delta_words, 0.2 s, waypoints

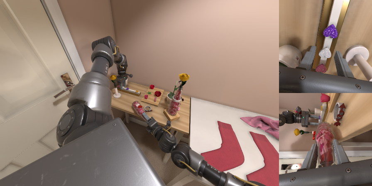R 39 517 386, -48 16 86, 36 93 2, 36. L -159 524 739, -4 100 0, -41 -2 -91, 46. Base. Head 54 39. Camera 568, 0 63 78, 100 0 0

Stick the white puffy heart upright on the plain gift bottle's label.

R right 0 tipaway 0 close 9 L near 1 tipaway 0 close 21 B500500500
